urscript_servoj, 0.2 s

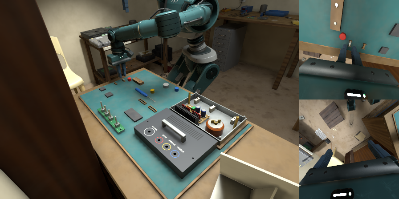R joints 139 52 -109 113 -55 97 -121, 357 -215 307, 0 0 -100, 0 100 0, 110. L joints 96 44 -107 100 -89 76 170, 469 199 50, 1 0 -100, 91 41 0, 16. Torso joints 357. Base. Camera 501 1058 477, -16 -80 -58, -97 24 -6
servoj([2.4306, 0.9003, -1.9069, 1.9797, -0.9589, 1.7001, -2.1124]) # right
rq_move(0) # right
servoj([1.6703, 0.7632, -1.8754, 1.7507, -1.5447, 1.3195, 2.9690]) # left
rq_move(217) # left
set_torso([0.357])
set_base([0.000, 0.000, 0.0000])

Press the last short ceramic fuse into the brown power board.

servoj([1.6488, 0.7546, -1.8814, 1.7363, -1.5596, 1.3017, 2.9673]) # left
rq_move(230) # left
set_base([0.000, 0.000, -0.0002])
